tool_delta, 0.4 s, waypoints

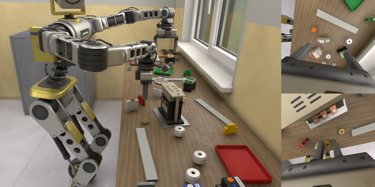R 32 395 913, 1 100 0, 1 0 -100, 27. L 153 277 1321, 0 100 0, 98 0 22, 110. Base. Camera 502, 1 39 92, 100 -3 0

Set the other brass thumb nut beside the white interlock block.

R484510580500500519473 L500500499 B500500500
